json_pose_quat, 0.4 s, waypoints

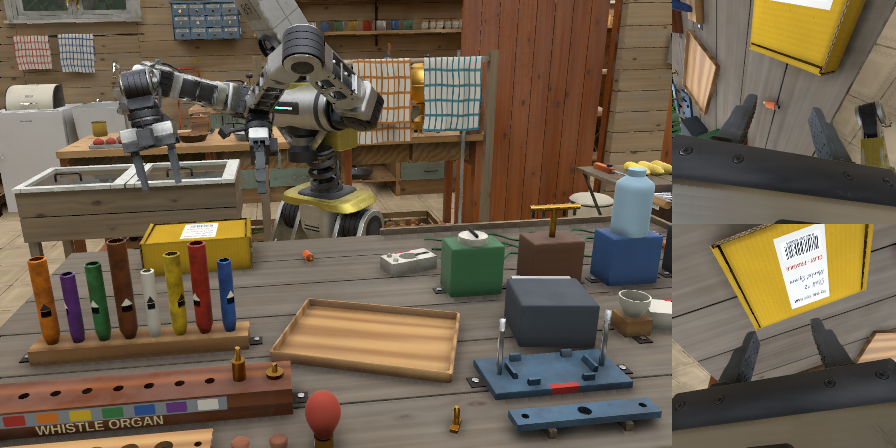R 529 29 196, 1 24 -97, -68 71 17, 60. L 307 107 157, 41 43 -80, -55 -58 -60, 60. Base. Camera 1223 1075 469, -74 -60 -30, -62 78 -2
{"right": {"position": [0.529, 0.029, 0.196], "rotation": [0.050, -0.364, 0.924, 0.112], "gripper": 0.060}, "left": {"position": [0.307, 0.107, 0.157], "rotation": [0.292, -0.882, 0.350, -0.119], "gripper": 0.060}, "base": [0.000, 0.000, 0.000]}

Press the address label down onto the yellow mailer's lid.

{"done": true}
